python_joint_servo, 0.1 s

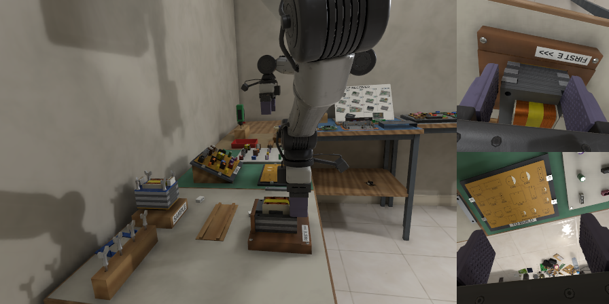R joints -42 9 1 139 7 -97 6, 143 -260 253, 0 0 -100, 1 -100 0, 94. L joints -25 44 -65 107 -8 -59 83, -9 222 78, 0 0 -100, -11 99 0, 70. Torso joints 656. Base. Camera -59 857 379, 32 -92 -25, -95 -31 -7
right.servo_j([-0.728, 0.148, 0.014, 2.427, 0.122, -1.690, 0.099])
right.gripper.move(0.094)
left.servo_j([-0.430, 0.775, -1.135, 1.875, -0.134, -1.021, 1.443])
left.gripper.move(0.070)
torso.move(0.656)
base.move(0.000, 0.000, 0.000)

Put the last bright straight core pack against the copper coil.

right.servo_j([-0.729, 0.148, 0.013, 2.429, 0.121, -1.692, 0.099])
left.servo_j([-0.440, 0.795, -1.159, 1.919, -0.157, -1.048, 1.473])
